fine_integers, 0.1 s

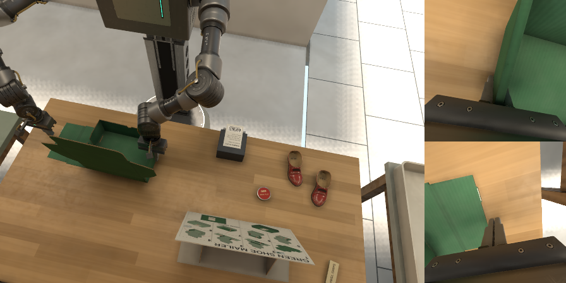R 509 -377 35, 0 0 -100, -6 -100 0, 1. L 535 99 23, 19 -1 -98, -5 -100 0, 10. Base. Camera 1002 375 1144, -47 -3 -88, -16 99 5
50868,-37700,3539,-31384,967,-35,118,53507,9928,2297,31247,-835,2953,982,0,0,0

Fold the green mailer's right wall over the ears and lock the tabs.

50880,-37712,3420,-31382,967,-32,0,53658,9926,1357,31158,-951,3347,902,6,0,1
